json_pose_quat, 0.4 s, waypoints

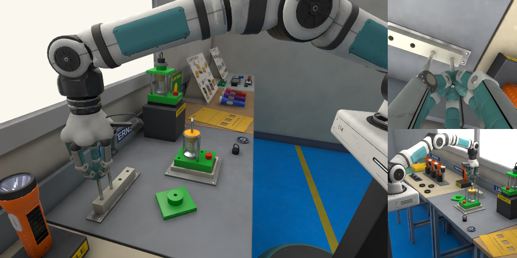R 765 191 121, 0 0 -100, 62 78 0, 3, tips 0 -9 148, 9 -3 147, 6 8 148, -6 8 149, -9 -3 147. Camera 492 548 428, 13 -89 -43, -98 -17 5
{"arm": {"position": [0.765, 0.191, 0.121], "rotation": [0.002, -0.329, -0.944, -0.002], "gripper": 0.003, "thumb": [0.000, -0.009, 0.148], "index": [0.009, -0.003, 0.147], "middle": [0.006, 0.008, 0.148], "ring": [-0.006, 0.008, 0.149], "little": [-0.009, -0.003, 0.147]}}

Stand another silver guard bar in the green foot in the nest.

{"arm": {"position": [0.756, 0.185, 0.177], "rotation": [0.002, -0.347, -0.938, -0.001], "gripper": 0.000, "thumb": [0.000, -0.001, 0.143], "index": [-0.001, 0.001, 0.141], "middle": [-0.001, -0.001, 0.142], "ring": [0.001, -0.002, 0.143], "little": [0.000, 0.000, 0.141]}}
